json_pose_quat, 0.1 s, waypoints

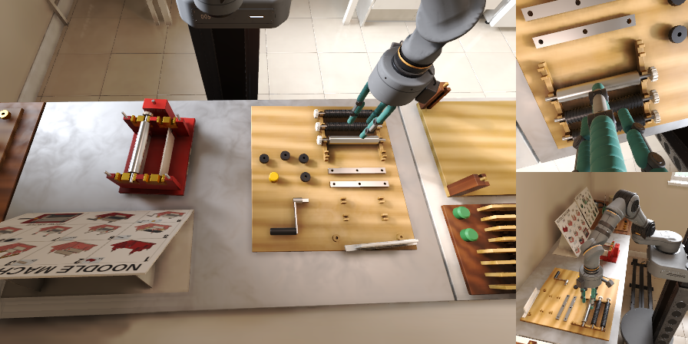R 419 377 96, 0 -1 -100, 49 -87 1, 43. Base. Camera 764 80 632, -37 3 -93, 3 100 2
{"arm": {"position": [0.419, 0.377, 0.096], "rotation": [0.004, 0.968, 0.251, -0.003], "gripper": 0.043}, "base": [0.000, 0.000, 0.000]}

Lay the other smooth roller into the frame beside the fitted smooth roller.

{"arm": {"position": [0.419, 0.377, 0.092], "rotation": [0.001, 0.968, 0.250, 0.000]}, "base": [0.000, -0.001, 0.000]}
